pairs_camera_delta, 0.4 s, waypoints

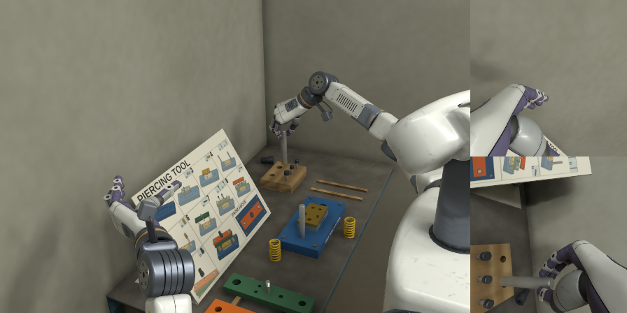R 160 -77 1547, -4 58 82, -98 15 -16, 12, tips 16 32 124, 24 59 125, 7 60 126, -10 42 57, -22 42 51. L -168 53 891, 21 -56 80, 97 3 -23, 96, tips 15 12 123, 21 -106 124, 4 -106 125, -13 -107 122, -28 -104 102. Base. Camera 1632, -6 -89 -45

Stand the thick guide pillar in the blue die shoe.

R: position x=+37 y=+23 z=-86 rotation rx=-0.1 ry=+0.1 rz=+0.3 grip=-12 thumb thumb_x=+1 thumb_y=+19 thumb_z=-6 index index_x=-2 index_y=-8 index_z=-3 middle middle_x=-1 middle_y=-10 middle_z=-4 ring ring_x=+0 ring_y=+1 ring_z=-1 little little_x=+1 little_y=-1 little_z=+1 | L: position x=+1 y=-1 z=-1
